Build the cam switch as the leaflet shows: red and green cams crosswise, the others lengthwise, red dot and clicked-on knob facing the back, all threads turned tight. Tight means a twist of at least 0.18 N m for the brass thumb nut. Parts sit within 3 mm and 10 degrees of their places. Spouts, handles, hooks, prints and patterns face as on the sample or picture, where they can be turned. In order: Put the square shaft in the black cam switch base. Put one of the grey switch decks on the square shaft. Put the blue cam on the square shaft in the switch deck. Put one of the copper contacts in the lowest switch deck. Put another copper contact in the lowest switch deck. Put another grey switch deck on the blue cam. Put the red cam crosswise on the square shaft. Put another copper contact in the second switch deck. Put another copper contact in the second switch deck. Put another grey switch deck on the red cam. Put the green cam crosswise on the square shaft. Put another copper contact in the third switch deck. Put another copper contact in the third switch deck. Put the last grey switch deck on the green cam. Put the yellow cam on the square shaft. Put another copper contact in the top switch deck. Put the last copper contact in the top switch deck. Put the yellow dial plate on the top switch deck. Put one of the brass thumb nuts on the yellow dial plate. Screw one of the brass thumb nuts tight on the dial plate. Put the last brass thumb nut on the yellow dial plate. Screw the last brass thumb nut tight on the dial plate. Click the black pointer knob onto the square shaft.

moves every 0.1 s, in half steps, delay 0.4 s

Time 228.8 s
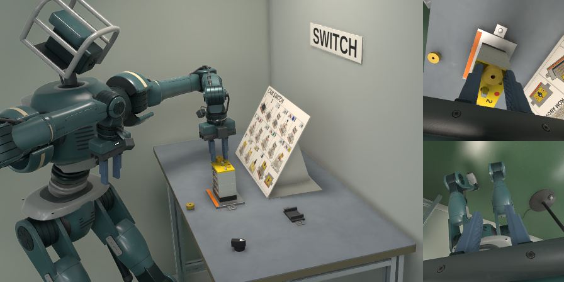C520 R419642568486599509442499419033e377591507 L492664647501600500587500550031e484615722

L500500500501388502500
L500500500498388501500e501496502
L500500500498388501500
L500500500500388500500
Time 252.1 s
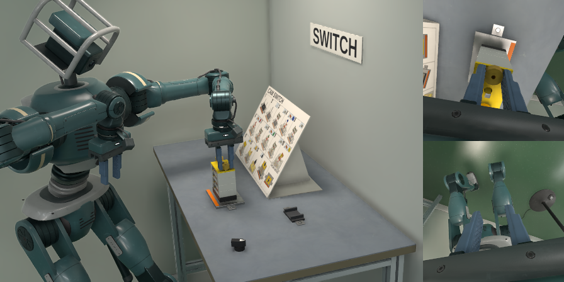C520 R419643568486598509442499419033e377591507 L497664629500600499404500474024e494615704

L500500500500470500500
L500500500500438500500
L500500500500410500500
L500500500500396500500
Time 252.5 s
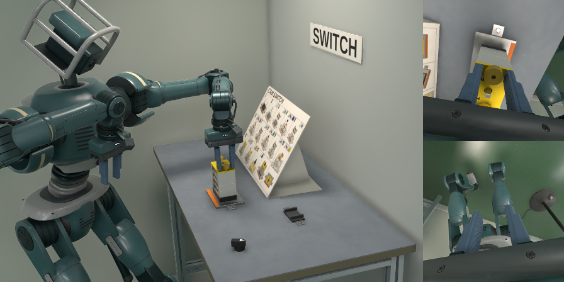C520 R419643568486598509442499419033e377591507 L497664629500600499404500473032e494615704

L500500500500390500500e502494499
L502500499500388500500
L502498499500390500500
L500500500500390500500
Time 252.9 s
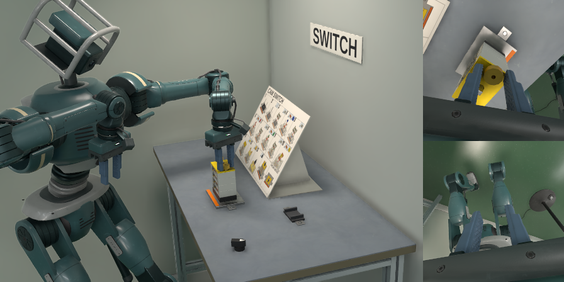C520 R419643568486598509442499419033e377591507 L497664629501600499427500432032e494615704

L498500501498388501500
L498500501498388501500e501496502
L500500500500388500500
L502500499501388502500
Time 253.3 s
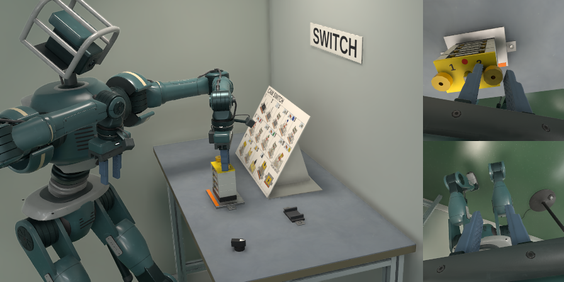C520 R419643568486598509442499419033e377591507 L497664629501600500497500400032e494615704

L500500500501390502500
L500500500500390500500
L500500500500388500500e501496502
L500500500498388501500
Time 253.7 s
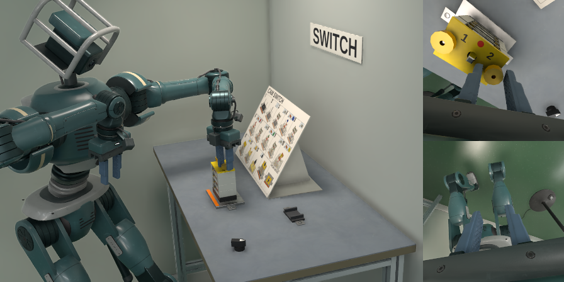C520 R419643568486598509442499419033e377591507 L497664629501600500570499429032e494615704

L500500500498388501500
L500502500500388500500
L500500500500388500500e502496499
L500500500500388500500
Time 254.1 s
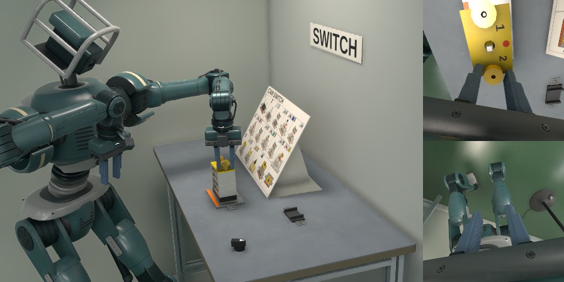C520 R419642568486599509442499419033e377591507 L497664629500600500600500500032e494615704

L500500500500390500500
L500500500501390502500
L500500500498388501500e501496502
L500500500498388501500
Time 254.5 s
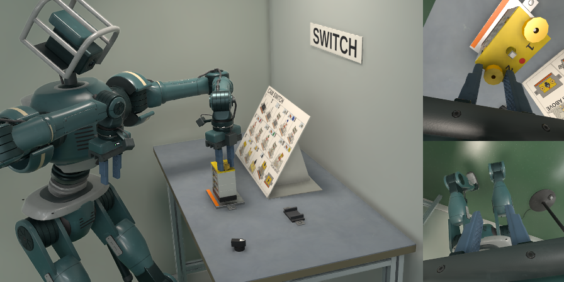C520 R419643568486598509442499418033e377591507 L497664629501600499576500565032e494615704

L500500500500390500500
L500500500500388500500
Re501500502 L500500500500388500500e500494500
L500500500498390501500
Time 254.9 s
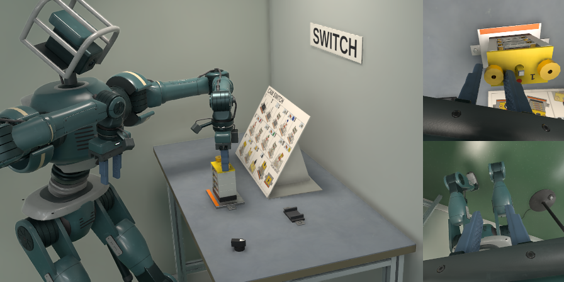C520 R419643568486599509442499419033e377591507 L497664629501600499497501600032e494615704

L500498500498402501500
L500500500500420500500
L500500500500452500500
L500500500500482500500
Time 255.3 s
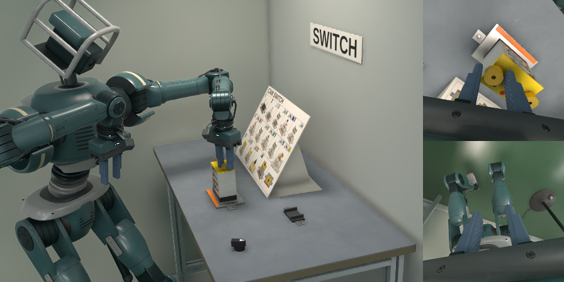C520 R419643568486598509442499419033e377591507 L497664629501600500426501567032e494614704

hold
L500500500500500500494
L500500500
L500500500500500500494
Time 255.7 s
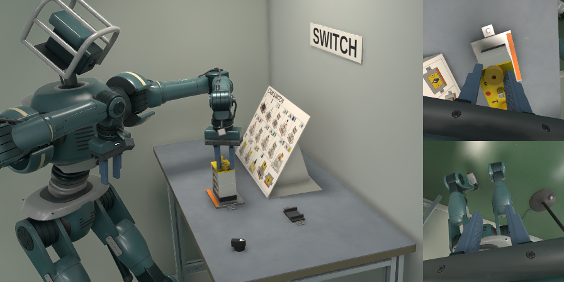C520 R419643568486598509442499418033e377591508 L497664629501600499403501526032e494614704

L500500500500500500494
hold
L500500500500500500494
L500500500500506500500
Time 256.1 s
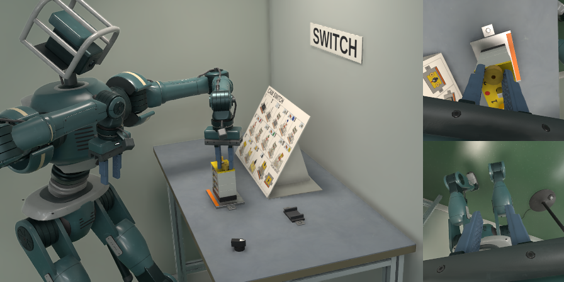C520 R419643568486599509442499419033e377591508 L497664629501600499403501525026e494614704

L500500500500532500500
L500500500500562500500
L500500500500588500500e502498499
Re504508499 L500500500500602500500
L500500500502610499500
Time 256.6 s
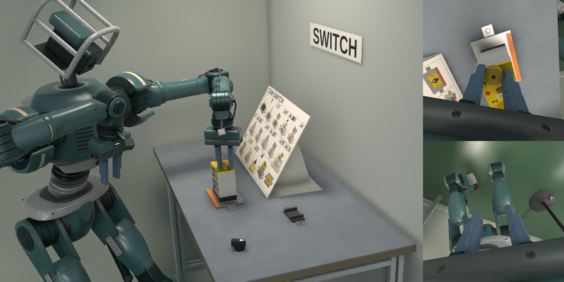C520 R419643568486598509442499419033e377591508 L497664629501600499404501529025e494614704

L500500500502612499500
L500500500500612500500e502498499
L500500500500610500500
L500500500500612500500
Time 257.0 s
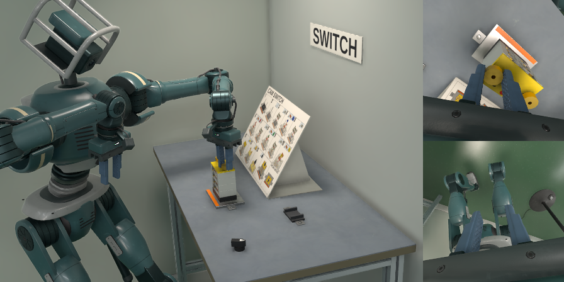C520 R419642568486599509442499419033e377592507 L497664629500600499433501574025e494614704

L500500500500612500500
L500500500500612500500e501498502
L500500500500610500500
L500500500500612500500
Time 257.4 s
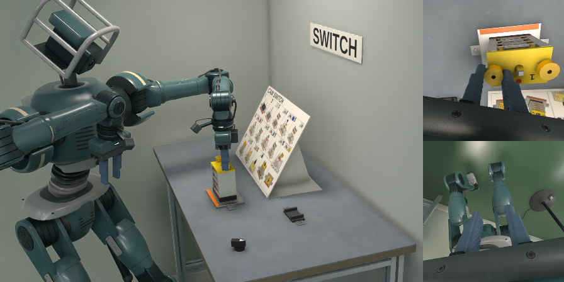C520 R419643568486599509442499419033e378592507 L497664629500600500516500599025e494614704

L500500500500612500500
L500500500499612498500e501498502
L500500500499610498500
L500500500500612500500
